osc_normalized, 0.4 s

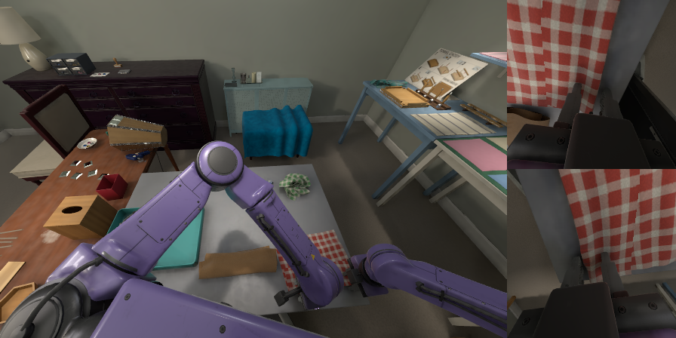R 291 -270 16, 0 0 -100, 94 34 0, 30. L 227 -112 16, 1 0 -100, -93 -38 -1, 31. Base. Camera 126 18 669, 64 15 -75, 23 -97 0

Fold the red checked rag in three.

[0.001, -0.002, -0.021, 0.000, 0.000, 0.000, 0.45, 0.000, -0.002, -0.029, 0.000, 0.000, 0.000, 0.44, 0.000, 0.000, 0.000]
